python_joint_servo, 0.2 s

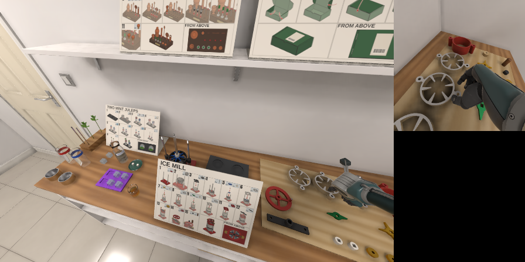R joints 80 58 -122 63 51 -47 141, 593 -572 71, 41 0 -91, -8 -100 -4, 18, tips 15 23 125, 15 70 126, 6 44 74, -10 40 66, -22 39 60. Torso joints 784. Base. Head 14 40. Camera 136 15 715, 74 19 -65, 25 -97 0
arm.servo_j([1.403, 1.018, -2.130, 1.095, 0.893, -0.827, 2.461])
arm.gripper.move(0.018)
arm.move_thumb(0.015, 0.023, 0.125)
arm.move_index(0.015, 0.070, 0.126)
arm.move_middle(0.006, 0.044, 0.074)
arm.move_ring(-0.010, 0.040, 0.066)
arm.move_little(-0.022, 0.039, 0.060)
torso.move(0.784)
base.move(0.000, 0.000, 0.000)
head.move(0.250, 0.701)

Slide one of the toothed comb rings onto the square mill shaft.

arm.servo_j([1.351, 1.009, -2.073, 1.070, 0.875, -0.834, 2.451])
arm.move_thumb(0.015, 0.024, 0.125)
arm.move_ring(-0.010, 0.041, 0.066)
arm.move_little(-0.021, 0.039, 0.059)
